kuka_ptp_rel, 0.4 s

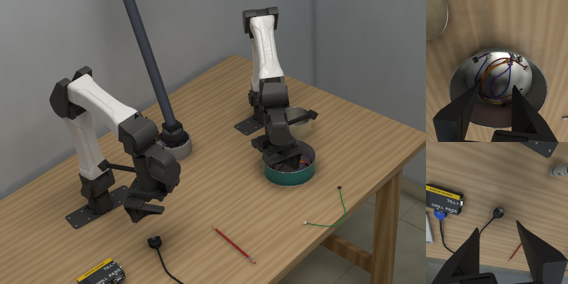R joints 11 -5 109 76 89 -24, 270 -277 125, 1 1 -100, -56 83 0, 75. L joints 32 4 121 55 90 -69, 299 199 31, 0 0 -100, 98 -19 0, 64. Camera 1496 -824 1336, -67 43 -61, 60 80 -10

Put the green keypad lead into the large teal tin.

L: PTP_REL {A1 0.30, A2 0.31, A3 -0.46, A4 0.10, A5 0.00, A6 0.19}
L: GRIP(61.6)
